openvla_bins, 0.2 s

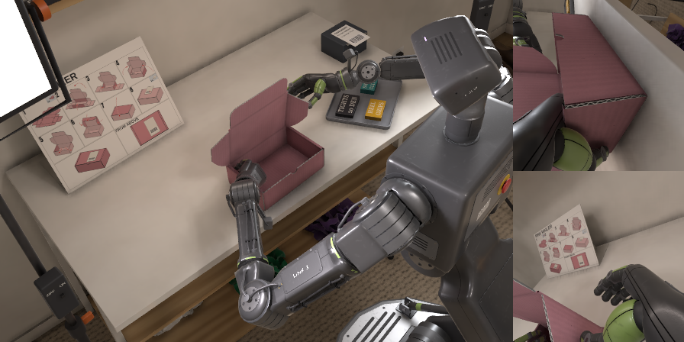R 112 -194 1673, -66 74 -12, -66 -50 56, 52, tips 15 14 124, 21 81 125, 4 81 125, -13 82 122, -28 84 110. L -43 37 1631, -48 14 86, -67 57 -47, 4, tips 12 -35 123, 20 -53 124, 5 -55 123, -12 -56 121, -29 -55 109. Base. Camera 2017, -9 -69 -72

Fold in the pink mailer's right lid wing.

113 135 119 128 128 128 135 128 132 128 128 127 127 128 128 128 128 126 128 128 126 128 128 128 128 128 128 128 0 128 128 128 128 128 128 128 128 128 128 128 128 128 128 128 128 128 128
